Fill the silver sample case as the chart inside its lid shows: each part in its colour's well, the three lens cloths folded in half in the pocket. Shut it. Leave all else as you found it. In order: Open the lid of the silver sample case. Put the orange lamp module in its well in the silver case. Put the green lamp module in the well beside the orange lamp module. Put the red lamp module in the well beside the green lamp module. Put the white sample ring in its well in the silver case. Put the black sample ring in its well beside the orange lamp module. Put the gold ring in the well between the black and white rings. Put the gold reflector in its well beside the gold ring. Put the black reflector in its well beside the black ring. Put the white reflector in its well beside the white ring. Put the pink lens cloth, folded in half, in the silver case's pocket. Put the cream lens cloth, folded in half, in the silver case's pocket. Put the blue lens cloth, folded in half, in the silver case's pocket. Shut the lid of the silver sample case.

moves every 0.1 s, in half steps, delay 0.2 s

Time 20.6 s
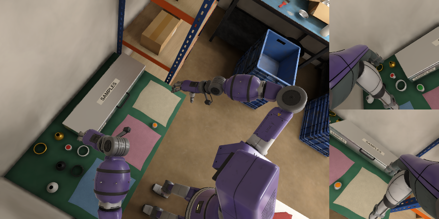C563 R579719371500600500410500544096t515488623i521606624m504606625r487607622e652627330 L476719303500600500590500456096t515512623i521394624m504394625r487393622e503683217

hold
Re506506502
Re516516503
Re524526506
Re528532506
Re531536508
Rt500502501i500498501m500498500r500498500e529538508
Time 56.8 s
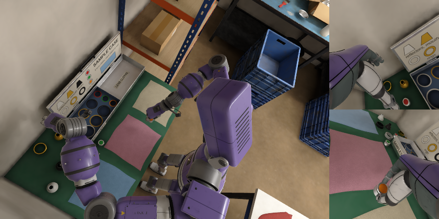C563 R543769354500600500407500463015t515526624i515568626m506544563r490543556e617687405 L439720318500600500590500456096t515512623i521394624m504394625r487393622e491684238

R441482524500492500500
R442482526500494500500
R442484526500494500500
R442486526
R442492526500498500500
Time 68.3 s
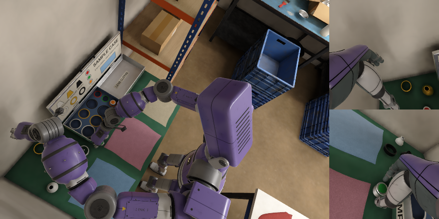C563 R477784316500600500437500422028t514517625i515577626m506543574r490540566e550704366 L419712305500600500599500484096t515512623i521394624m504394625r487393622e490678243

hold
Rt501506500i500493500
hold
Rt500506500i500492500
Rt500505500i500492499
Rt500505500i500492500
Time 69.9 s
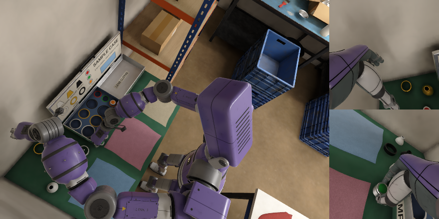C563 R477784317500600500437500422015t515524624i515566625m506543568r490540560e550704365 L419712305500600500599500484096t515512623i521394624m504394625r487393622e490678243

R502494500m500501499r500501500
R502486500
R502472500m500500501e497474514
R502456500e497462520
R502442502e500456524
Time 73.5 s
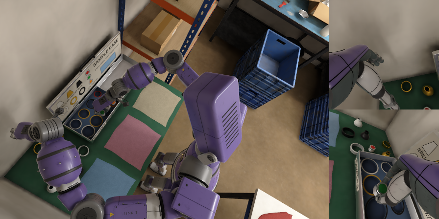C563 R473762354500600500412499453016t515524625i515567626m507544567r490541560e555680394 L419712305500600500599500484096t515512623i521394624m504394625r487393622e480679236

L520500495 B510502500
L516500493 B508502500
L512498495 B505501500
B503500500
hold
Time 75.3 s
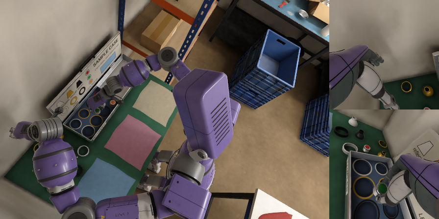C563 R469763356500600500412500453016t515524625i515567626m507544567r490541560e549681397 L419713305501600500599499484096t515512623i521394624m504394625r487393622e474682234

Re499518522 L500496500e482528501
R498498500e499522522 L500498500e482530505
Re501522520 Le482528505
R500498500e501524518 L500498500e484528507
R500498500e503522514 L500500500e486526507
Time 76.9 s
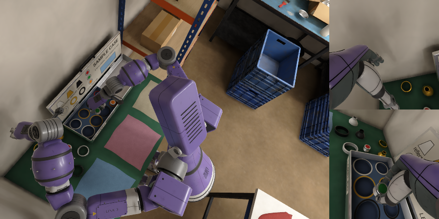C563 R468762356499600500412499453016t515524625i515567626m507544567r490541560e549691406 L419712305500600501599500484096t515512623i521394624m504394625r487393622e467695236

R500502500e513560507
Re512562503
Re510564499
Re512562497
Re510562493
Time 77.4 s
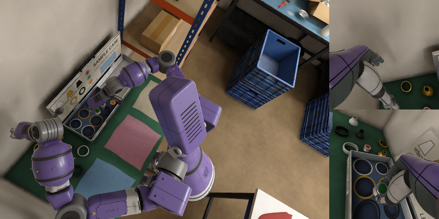C563 R468762356499600500412499453016t515524625i515567626m507544567r490541560e552706407 L419712305500600501599500484096t515512623i521394624m504394625r487393622e467695236

Re507560489
Re505562486
Re505562480
Re502562476
R500500500e500562472
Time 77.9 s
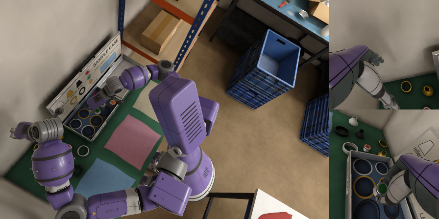C563 R468762356500600500412499453016t515524625i515567626m507544567r490541560e554722404 L419712305500600501599500484096t515512623i521394624m504394625r487393622e467695236

Re498562468
Re497560462
Re496548466
hold
hold
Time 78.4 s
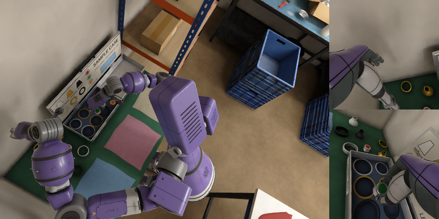C563 R468762356499600499412499453016t515524625i515567626m507544567r490541560e554736397 L419712305500600501599500484096t515512623i521394624m504394625r487393622e467695236

hold
R500500500
hold
R502500506500502500500 L500498502
R503500516500508500500 L500494504500500502500
R506502530500514500500 L502488506500500504500
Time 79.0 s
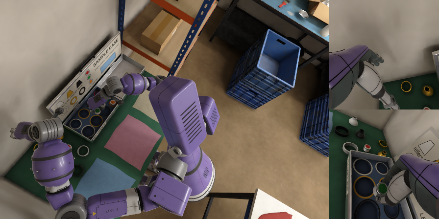C563 R468762356500600500411500453016t515524625i515567626m507544567r490541560e554738395 L419712305500600501599500484096t515512623i521394624m504394625r487393622e467695236

R511504541500520500500 L503482510500500504500
R513506549500524500500 L503478512500500506500
R514506553500526500500 L503476512501500508500
R514506555500528500500 L503474512501500508500
R514506555500528500500 L505476512500500506500
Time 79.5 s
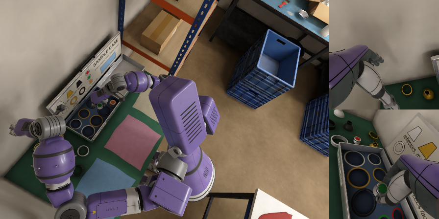C563 R471763368499600500404499471016t515524625i515567626m507544567r490541560e561738398 L419707308495600501599505484096t515512623i521394624m504394625r487393622e466693238

R512506553500526500500 L503476512500500506500
R514512553502524498500 L503474514501500508500
R513522545502520498500 L503476512501500508500
R510534533500512500500 L503478512500500506500
R507534520 L503482510502500504500
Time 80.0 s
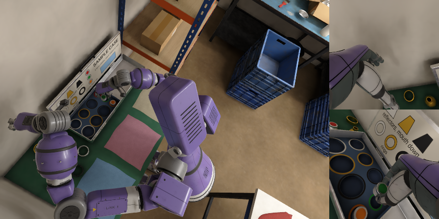C563 R474766381500600500400500492016t515524625i515567626m507544567r490541560e567738400 L420701311489599501598511484096t515512623i521394624m504394625r487393622e466690241

R505526512 L503486508502500504500
R502516504
hold
hold
R500500500
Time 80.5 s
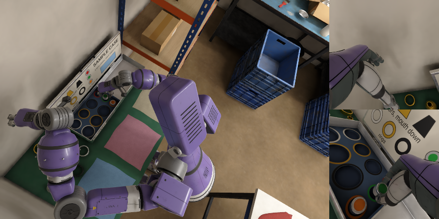C563 R476772385500600500400500495016t515524625i515567626m507544567r490541560e571740401 L420697313486599502598515485096t515512623i521394624m504394625r487393622e466688242

hold
R500500500500502500500
R500502500
R498506498
R498508500
R500510500
R500510500
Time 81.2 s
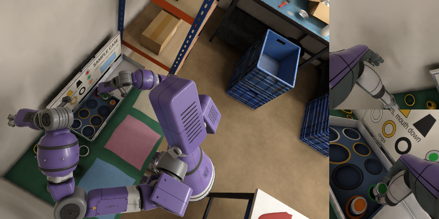C563 R475773385500600500400500496016t515524625i515567626m507544567r490541560e571740400 L420697313486599502598515485096t515512623i521394624m504394625r487393622e466688242

R500510500
R500510500
R500512500
R500510500
R500510500
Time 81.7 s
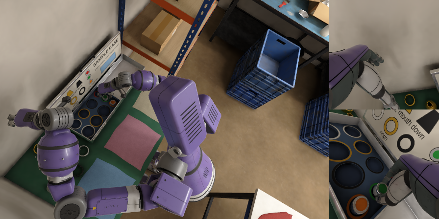C563 R475776385500600500400500496016t515524625i515567626m507544567r490541560e572741400 L420697313486599502598515485096t515512623i521394624m504394625r487393622e466688242

R500510500
R500508500
R500504500
R500502500
R500502500
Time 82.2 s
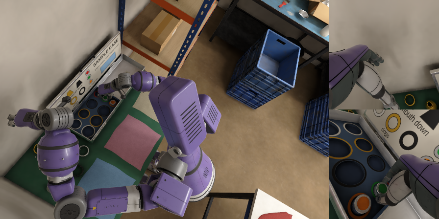C563 R475778385500600500400500496016t515524625i515567626m507544567r490541560e572742399 L420697313486599502598515485096t515512623i521394624m504394625r487393622e466688242

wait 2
Rt500504499i500497499
Rt500501500i500499500
Rt500499500i500501500
Rt500498500i500501500
Rt500498500i500502500
Rt500497500i500503500
Rt500496500i500505500
Rt500497500i500505500
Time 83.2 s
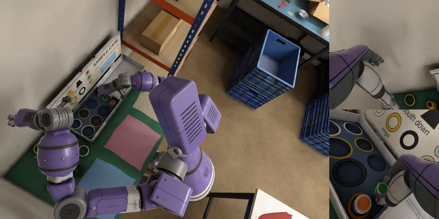C563 R475779385500600500400500496020t515522625i515569626m507544567r490541560e572742399 L420697313486599502598515485096t515512623i521394624m504394625r487393622e466688242

Ri500504500
hold
hold
Ri501500500
Ri500499500
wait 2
R500490500i500499500
R500476500
R500458500t500501500m500500503r500499502
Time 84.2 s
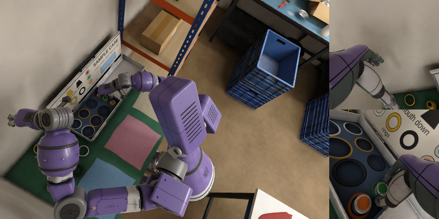C563 R475779385500600500400500496025t515519625i515574626m507544567r490541560e572742399 L420697313486599502598515485096t515512623i521394624m504394625r487393622e466688242

R498446494m500500505r500499504
R489446479500498500500m500500505r500499504
R479456461500496500500t500501500m500500504r500500503
R472476446500494498500r500500502
R468492438500494498500
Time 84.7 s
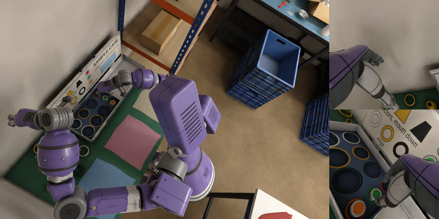C563 R474767382500600500400500495024t515520625i515573626m507543572r490540564e567739400 L420697313486599502598515485096t515512623i521394624m504394625r487393622e466688242

R468500436500494500500
R468502434500494500500
R468500436500494500500
R468500436500494500500
R468500434500492500500
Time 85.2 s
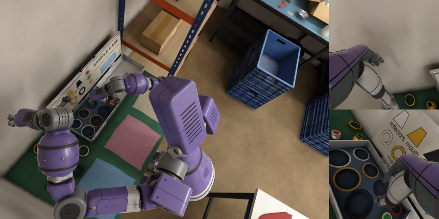C563 R466765367500600500400500491023t515520625i515573626m507543574r490540566e556741394 L420697313486599502598515485096t515512623i521394624m504394625r487393622e466688242

R468500436500492502500
R468500436500494502500
R468498436500494500500
R468498438500494500500
R468500438500494500500
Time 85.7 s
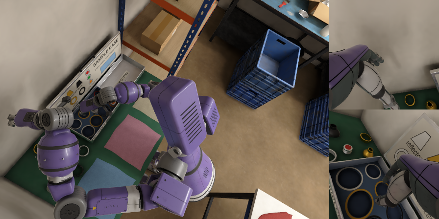C563 R457765349500600500401500484023t515520625i515573626m507543574r490540566e544742385 L420697313486599502598515485096t515512623i521394624m504394625r487393622e466688242

R468500436500494500500
R468500434500494502500
R468500434500494502500e463488460
R468500436500494500500
R470500438500494500500
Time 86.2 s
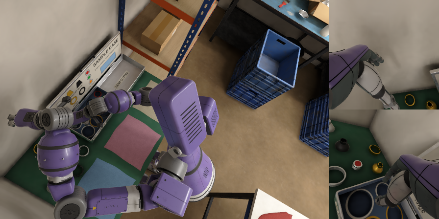C563 R449765332501600501402501479023t515520625i515573626m507543574r490540566e533741374 L420697313486599502598515485096t515512623i521394624m504394625r487393622e466688242

R468502436498492502500
R468512440498494502500
R470524446500496500500e475484462
R475538458e480480477
R480548473e487482491
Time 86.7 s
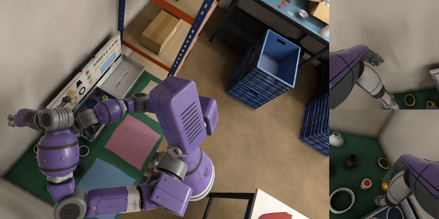C563 R439767313501600500404501472023t515520625i515573626m507543574r490540566e522736359 L420697313486599502598515485096t515512623i521394624m504394625r487393622e466688242

R487544485e494490496
R493528490e496494496
R498514494
hold
hold
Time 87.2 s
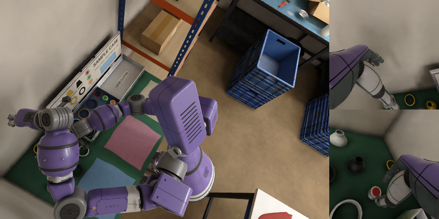C563 R435776308501600500404501472023t515520625i515573626m507543574r490540566e520733357 L420697313486599502598515485096t515512623i521394624m504394625r487393622e466688242

R500500502
hold
hold
R500504500t500497500i500503500
R500508500e498494506
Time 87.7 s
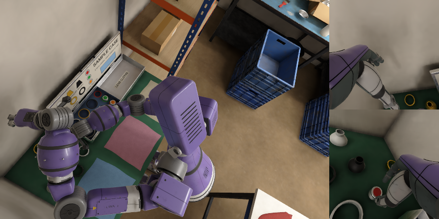C563 R435776308501600500404501472023t515520625i515573626m507543574r490540566e520733357 L420697313486599502598515485096t515512623i521394624m504394625r487393622e466688242

R500512500e499492508
R498516502500498502500e498494506
R500518500e500496504
R500518502e500498504
R500520502e500498502
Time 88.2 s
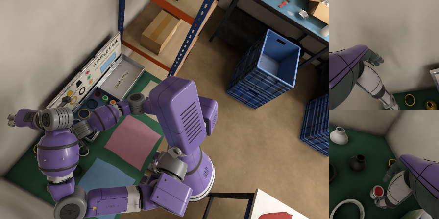C563 R435780308500600500404500471027t515517625i515576626m507543574r490540566e520732358 L420697313486599502598515485096t515512623i521394624m504394625r487393622e466688242

R500518502e498498502
R500512500e498494502
R500510500e498494504
hold
hold
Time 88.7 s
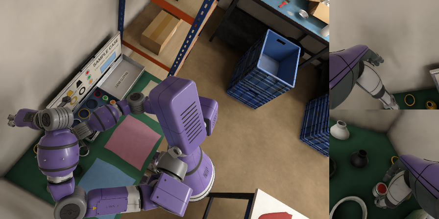C563 R435784308500600500404500471027t515517625i515576626m507543574r490540566e519731359 L420697313486599502598515485096t515512623i521394624m504394625r487393622e466688242

hold
hold
Rt500504500i500497500
Rt500506500i500495500
Rt500506500i500495500
Rt500505500i500495500
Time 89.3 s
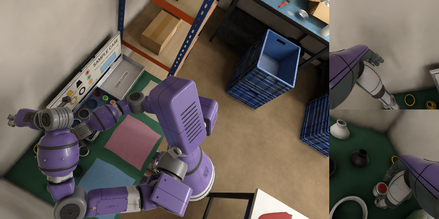C563 R435784308500600500404500471026t515518625i515575626m507543574r490540566e519731359 L420697313486599502598515485096t515512623i521394624m504394625r487393622e466688242

Rt500505500i500495500
Rt500505500i500495500
Rt500501500i500498500
R500502500t500505498i500494498r500500499
Rt501510497i501490497m500500497r500500497
Rt501511497i501490497
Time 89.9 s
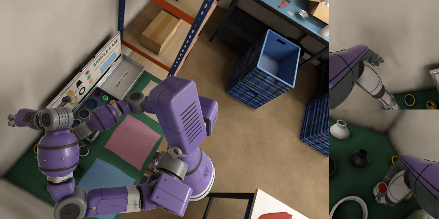C563 R435784308500600500404500471016t515525625i515568626m507543574r490540566e519731359 L420697313486599502598515485096t515512623i521394624m504394625r487393622e466688242

Rm500500497r500500497
Rm500500497r500500497
Rm500500497
Rm500500497r500500497
hold
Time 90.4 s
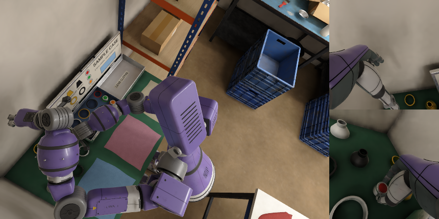C563 R435784308500600500404500471015t515526624i515568625m507544569r490540561e519731359 L420697313486599502598515485096t515512623i521394624m504394625r487393622e466688242

Rm500500497r500501497
hold
R500498500
R500490500t500510498m500501498r500501499
R500478502
R502462502
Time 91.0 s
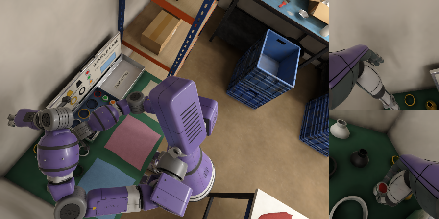C563 R435784308500600500404500471015t515526624i515568625m507544565r490541557e519731359 L420697313486599502598515485096t515512623i521394624m504394625r487393622e466688242

R502448504m500501498r500501499
R502438504
R505436508
R509444521500498500500
R514458535e509478542
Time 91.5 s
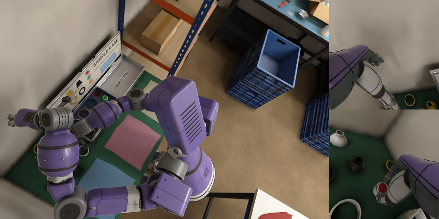C563 R436772309499600500404500471016t515526624i515568625m507545562r490543556e518725363 L420697313486599502598515485096t515512623i521394624m504394625r487393622e466688242

R519476549500496500500
R524490559500494498500
R524500561500494498500
R524500561500494500500
R524500559500494500500
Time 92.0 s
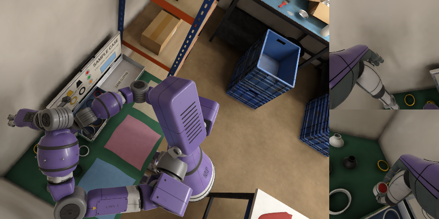C563 R440764321499600500405500468016t515526624i515568625m507545562r490543556e524723376 L420697313486599502598515485096t515512623i521394624m504394625r487393622e466688242

R524500561500496498500
R524500563500496498500
R524500561500494500500
R524500559498494500500e537492542
R524500561500494498500
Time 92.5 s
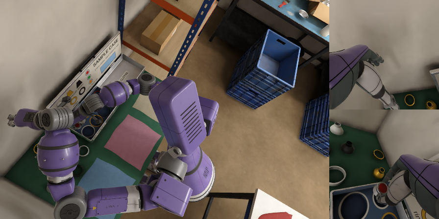C563 R446764335500600500407500464016t515526624i515568625m507545562r490543556e531724385 L420697313486599502598515485096t515512623i521394624m504394625r487393622e466688242

R524500563500494498500
R524500561500496500500
R524500561500496500500
R524500559500494500500
R524500561500494500500
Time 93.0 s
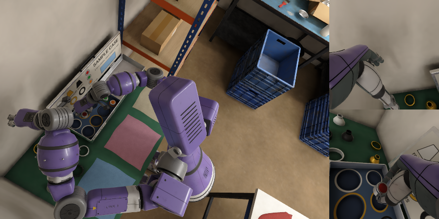C563 R454764353499600500409500459016t515526624i515568625m507545562r490543556e543723397 L420697313486599502598515485096t515512623i521394624m504394625r487393622e466688242

R524500563500494498500
R524500563500496498500
R524502561500496500500
R522504563500496500500
R516504563500496500500
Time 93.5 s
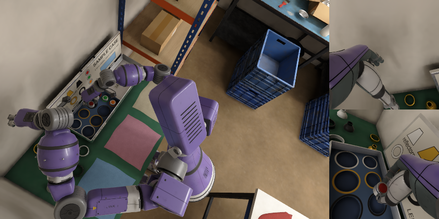C563 R459764368500600500411500454016t515526624i515568625m507545562r490543556e551722402 L420697313486599502598515485096t515512623i521394624m504394625r487393622e466688242

R510508561e517492511
R506514562
R502522556
R499528544
R500528528
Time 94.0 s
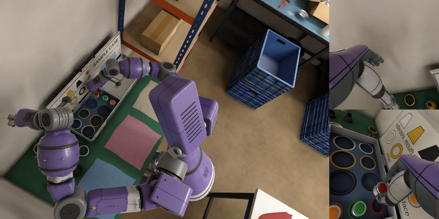C563 R464766386500600500412500452016t515526624i515568625m507545562r490543556e557721405 L420697313486599502598515485096t515512623i521394624m504394625r487393622e466688242

R501524510
R500514502
hold
hold
hold
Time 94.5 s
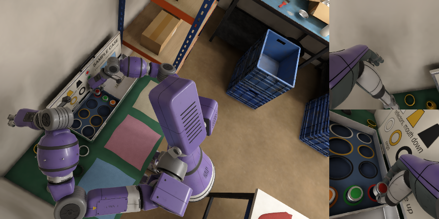C563 R463772391500600500412500452016t515526624i515568625m507545562r490543556e557723405 L420697313486599502598515485096t515512623i521394624m504394625r487393622e466688242

R500502500
R500504500
R500506498500498500500
R500508498
R500510498
R500510500
R500510500
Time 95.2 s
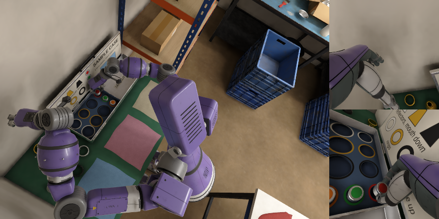C563 R463774391500600500413500451016t515526624i515568625m507545562r490543556e557724404 L420697313486599502598515485096t515512623i521394624m504394625r487393622e466688242

R500510500
R500510498
R500510500
R500510500
R500510500
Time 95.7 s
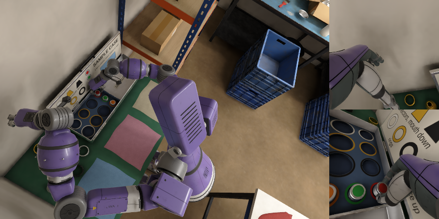C563 R463776391500600500413500451016t515526624i515568625m507545562r490543556e557725404 L420697313486599502598515485096t515512623i521394624m504394625r487393622e466688242

R500508500
hold
R498502500500500498500
hold
hold
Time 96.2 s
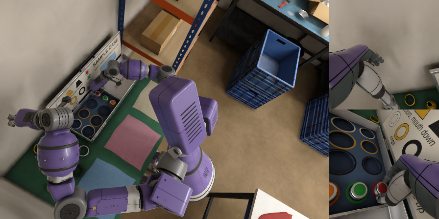C563 R464778391500600500413500451016t515526624i515568625m507545562r490543556e557726403 L420697313486599502598515485096t515512623i521394624m504394625r487393622e466688242

R500500500
hold
hold
hold
hold
hold
Rt500505499i501495499
Rt500501500i500499500
Rt500499500i500501500
Rt500498500i500502500
Rt500498500i500502500
Rt500498500i500502500
Ri500501500
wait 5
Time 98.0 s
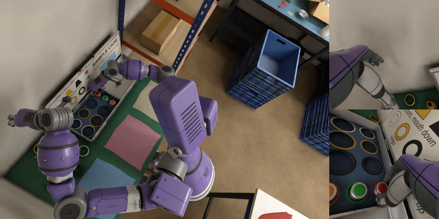C563 R463778391500600500413500451021t515522624i515571625m507545562r490543556e556726403 L420697313486599502598515485096t515512623i521394624m504394625r487393622e466688242

R500490500
R500480500
R502464500t500499500m500499503r500499503
R506454498500502500500i500501500m500499506r500498506
R513450491500512500500r500497507
R523458484500520500500m499500506r500499506
R527468480500526500500m499500506r500500504
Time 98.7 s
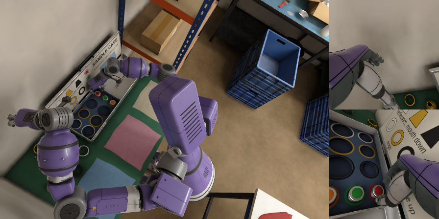C563 R464771391500600500412500452021t515522624i515571625m507544565r490542559e557723405 L420697313486599502598515485096t515512623i521394624m504394625r487393622e466688242

R529478480500528500500r500500503
R529484478500528500500m500500502
R531486478500528500500m500500502
R531486480500530500500
R531484480498528500500
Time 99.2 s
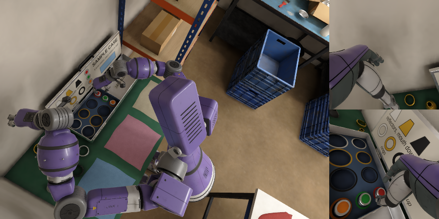C563 R471763386500600500404500473022t515521624i515573625m506544573r490540566e566720409 L420697313486599502598514485096t515512623i521394624m504394625r487393622e466688242

R531484480498528500500
R529484480500528500500
R529484478500530498500e508492503
R529484480500528498500e504492504
R529486480500526500500e504496502
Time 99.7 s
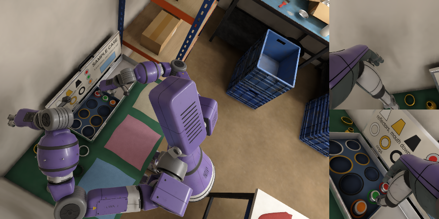C563 R479759380499600500400499500022t515521624i515573625m506544574r490540566e572719411 L420697313486599502598514485096t515512623i521394624m504394625r487393622e466688242

R527488482500524500500
R519488487500518500500
R513494491500512498500
R506498494500506498500
hold
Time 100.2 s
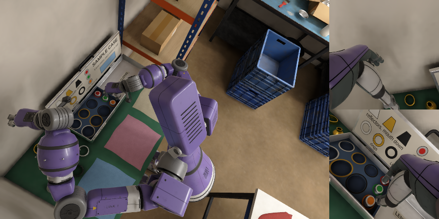C563 R487755375499600500403499524022t515521624i515573625m506544574r490540566e573718411 L420697313486599502598515485096t515512623i521394624m504394625r487393622e466688242

R500500500
hold
hold
Re499526492
Re497552482
Re494566474
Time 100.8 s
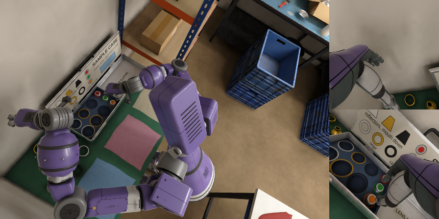C563 R487755375500600500403500525022t515521624i515573625m506544574r490540566e573720410 L420697313486599502598515485096t515512623i521394624m504394625r487393622e466688242

Re494568468
Re491570462
Re487570457
Re485570449
Re480568441
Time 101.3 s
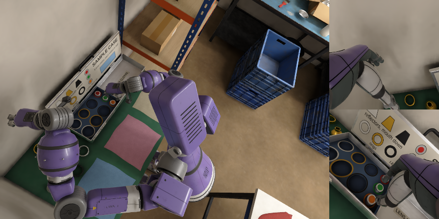C563 R487755375500600500403500525022t515521624i515573625m506544574r490540566e571738402 L420698313486599502598514485096t515512623i521394624m504394625r487393622e466688242

Re478566435
Re473562432
Re471554428
Re478536447
hold
